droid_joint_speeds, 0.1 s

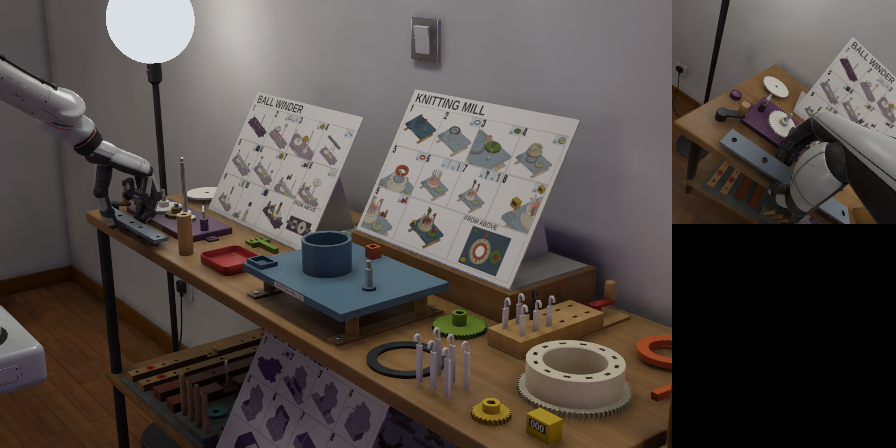R joints -32 -10 129 -46 39 47, 492 207 27, 0 -1 -100, 100 1 0, 40, tips 22 34 176, 34 96 178, 9 96 178, -14 58 82, -32 58 74. Torso joints 289. Base. Camera -294 -1748 638, 54 79 -30, 82 -57 -2

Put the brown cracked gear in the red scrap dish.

[0.00, 0.00, 0.00, 0.00, 0.00, 0.00, 0.71, 0.000, 0.011, 0.000, -0.005, -0.015, 0.000, 0.000, -0.010, 0.000, -0.006, -0.001, 0.026, 0.006, -0.002, 0.028, 0.000, 0.000, 0.000, 0.00]
